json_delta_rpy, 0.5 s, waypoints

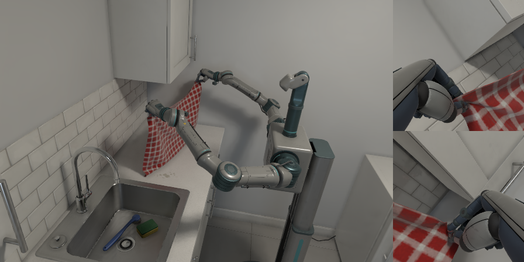R 584 -578 1302, 64 -31 -71, 65 -29 71, 0, tips 17 42 123, 26 49 119, 7 49 124, -8 28 65, -17 31 56. L 714 8 1301, 52 -50 -70, -59 38 -71, 0, tips 14 -39 123, 18 -50 119, 6 -50 124, -8 -29 64, -17 -31 56. Camera 317 1232 1881, 12 -88 -47, -98 -17 5

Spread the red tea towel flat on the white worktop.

{"right": {"position": {"x": -65.1, "y": 9.8, "z": -66.8}, "rotation": {"roll": 3.7, "pitch": 11.2, "yaw": -3.6}, "thumb": {"thumb_x": 3.2, "thumb_y": 31.5, "thumb_z": -18.1}, "index": {"index_x": -7.0, "index_y": -11.8, "index_z": -5.6}, "middle": {"middle_x": -2.9, "middle_y": -16.1, "middle_z": -9.5}, "ring": {"ring_x": -0.2, "ring_y": 0.1, "ring_z": -0.9}, "little": {"little_x": 0.6, "little_y": 0.0, "little_z": 0.7}}, "left": {"position": {"x": -70.6, "y": 9.9, "z": -68.4}, "rotation": {"roll": 1.0, "pitch": 8.3, "yaw": -15.6}, "thumb": {"thumb_x": 6.3, "thumb_y": -32.5, "thumb_z": -17.8}, "index": {"index_x": 1.7, "index_y": 12.6, "index_z": -5.0}, "middle": {"middle_x": -1.6, "middle_y": 16.3, "middle_z": -9.5}, "ring": {"ring_x": -0.2, "ring_y": -0.3, "ring_z": -1.3}, "little": {"little_x": 0.6, "little_y": 0.8, "little_z": 1.3}}}
